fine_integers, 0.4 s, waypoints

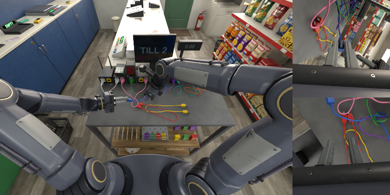R 418 -10 1042, 15 30 -94, 89 -45 0, 27. L 445 118 979, 37 -89 -28, 38 -12 92, 12. Base. Head 0 52. Camera 48 0 1506, 62 0 -79, 0 -100 0
41769,-992,104221,-24937,-15340,-4360,2700,44541,11791,97870,17361,6389,604,1171,0,0,0,-16,9016

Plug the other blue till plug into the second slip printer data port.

43188,6936,104213,-24925,-15342,-4383,2700,44184,11657,98082,15632,2439,2324,0,-4,-2,2,-31,8994
